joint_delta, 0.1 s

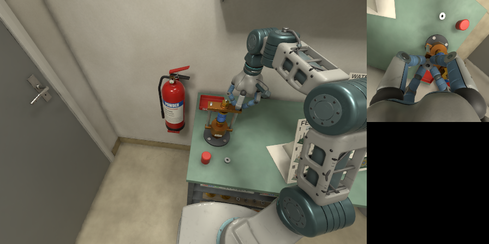R joints 55 -75 19 80 0 80 -51, 539 5 1068, 0 0 -100, 33 94 0, 21, tips 0 -20 156, 20 0 157, 0 20 157, -20 0 157. Torso joints 594. Base. Camera 16 173 1560, 62 8 -78, 13 -99 0

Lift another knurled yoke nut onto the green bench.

R499502499497495504201485t500512495i481500490m500480489r520500490 B500500500
